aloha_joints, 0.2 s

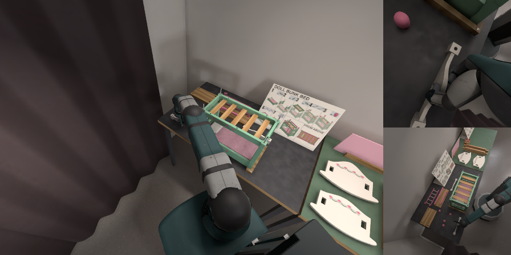R joints 11 82 42 56 159, 741 -131 38, 59 10 -80, -79 -14 -60, 0, tips 38 28 106, 19 33 103, 6 35 100. Torso joints 727. Base. Camera 9 138 895, 57 -29 -77, -45 -89 0
[0.187, 1.434, 0.731, 0.976, 2.783, 0.00, 0.038, 0.028, 0.106, 0.019, 0.033, 0.103, 0.006, 0.035, 0.100, 0.727, 0.000, 0.000, 0.000]

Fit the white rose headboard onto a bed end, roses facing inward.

[0.187, 1.422, 0.743, 0.976, 2.782, 0.01, 0.031, 0.029, 0.106, 0.019, 0.032, 0.102, 0.006, 0.035, 0.100, 0.728, 0.000, 0.000, 0.000]
